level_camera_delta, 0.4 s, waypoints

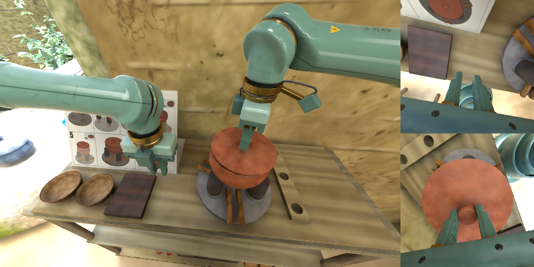R 113 248 257, 0 100 1, -35 1 -94, 31. L -112 329 222, 0 100 0, 100 0 -10, 19. Base. Head 5 41. Camera 1282, 0 66 75, 100 0 0

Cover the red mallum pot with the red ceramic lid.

R498513501500500500469 L500500500 B500500500
